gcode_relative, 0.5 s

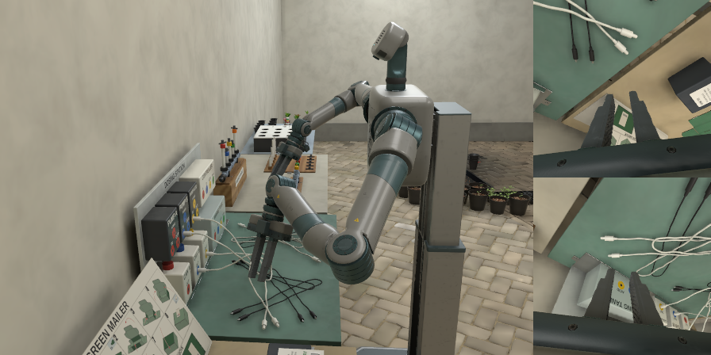R 498 -399 195, 47 34 -81, -58 81 0, 25. L 470 402 173, 25 36 -90, -82 57 0, 25. Base. Camera 287 1671 887, 11 -94 -31, -99 -11 -3

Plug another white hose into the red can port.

T2 G91 G1 X-28.0 Y-15.2 Z-62.1 A-6.3 B3.0 C36.5 S24.9
